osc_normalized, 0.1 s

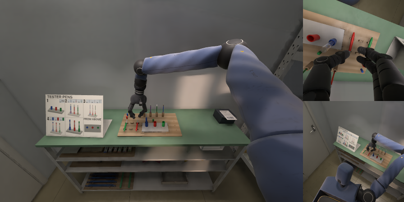R 778 -52 984, -3 17 -98, 3 99 17, 20, tips 0 -22 176, 15 20 178, -15 20 178. Head -13 32. Camera 145 -23 1499, 83 -18 -53, -22 -98 0

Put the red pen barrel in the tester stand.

[0.006, 0.009, -0.079, -0.068, 0.038, -0.088, 0.74, 0.000, 0.000, 0.000, 0.000, 0.000, 0.000, 0.000, 0.000, 0.000, 0.000, 0.000]
